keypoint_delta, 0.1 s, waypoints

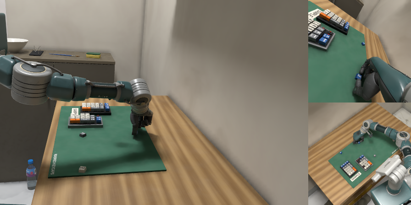R -31 454 972, -1 100 1, 12 0 99, 9, tips 18 30 107, 18 64 108, 6 43 74, -10 40 66, -21 39 60. Base. Camera 463, 3 32 95, 100 -9 0

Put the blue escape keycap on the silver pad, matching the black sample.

R500500501501500506499500493t500504500i501494500m500500500r500500500l501500498 B500500500
